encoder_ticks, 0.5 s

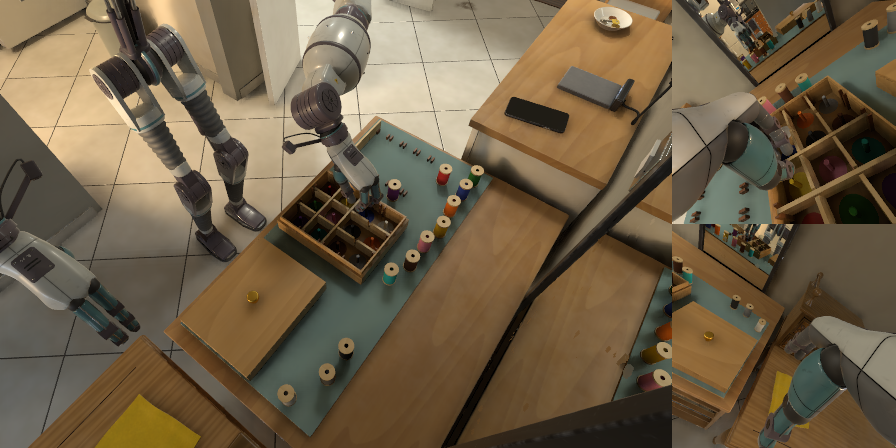R joints -9 129 -20 116 36 -9 91, 561 -531 253, 0 0 -100, 100 0 0, 119, tips 21 -14 152, 30 130 154, 6 130 155. L joints 68 29 -79 100 20 -75 73, 708 -3 65, 6 1 -100, -100 1 -6, 9, tips 22 -43 153, 30 -72 154, 6 -72 154. Torso joints 544. Camera 1025 -485 899, -32 41 -85, 79 61 -1
1947,3514,1820,3373,2454,1947,3083,119,21,-14,152,30,130,154,6,130,155,2818,2380,1148,3182,2281,1197,2882,9,22,-43,153,30,-72,154,6,-72,154,544

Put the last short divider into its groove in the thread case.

1947,3514,1820,3374,2454,1946,3083,119,21,-13,152,30,130,154,6,130,155,2833,2457,1162,3275,2315,1173,2876,11,22,-43,153,30,-73,154,6,-73,154,544
